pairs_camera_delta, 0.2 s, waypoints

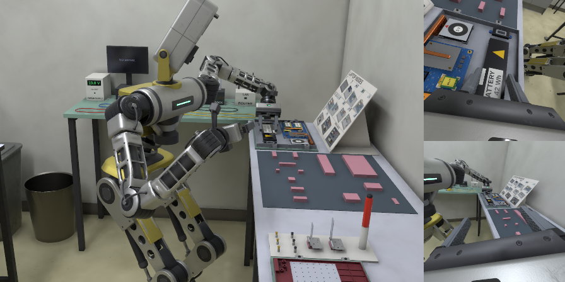R 64 -35 1371, 37 -21 90, 88 -22 -42, 110. L 248 -55 1994, -5 86 -51, -100 -4 4, 55. Base. Camera 1415, 2 -95 -32

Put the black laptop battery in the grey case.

R: position x=+0 y=+0 z=+0 | L: position x=+0 y=+4 z=+1 grip=-6 | base forward=+0 left=+0 turn_left=+0.0
